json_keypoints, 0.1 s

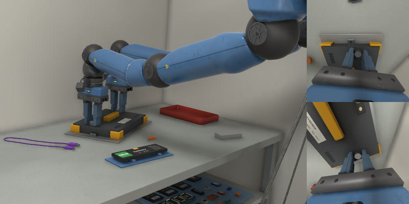R 740 -201 909, 0 0 -100, 100 -3 0, 27. L 706 8 909, 0 0 -100, 100 -2 0, 27. Base. Camera -172 1201 1317, 47 -86 -22, -87 -49 6
{"right": {"points": [740.8, -201.1, 1028.7, 717.0, -200.5, 908.8, 763.6, -201.7, 908.6]}, "left": {"points": [706.0, 8.7, 1028.6, 729.3, 8.0, 908.5, 682.0, 9.0, 908.7]}, "base": [0.0, 0.0, 0.000]}

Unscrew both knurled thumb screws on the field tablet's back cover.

{"right": {"points": [740.9, -200.9, 1029.0, 725.6, -200.6, 909.1, 755.2, -201.4, 908.9]}, "left": {"points": [706.2, 8.7, 1028.2, 720.9, 8.1, 908.2, 690.6, 8.8, 908.3]}, "base": [0.1, -0.2, 0.000]}
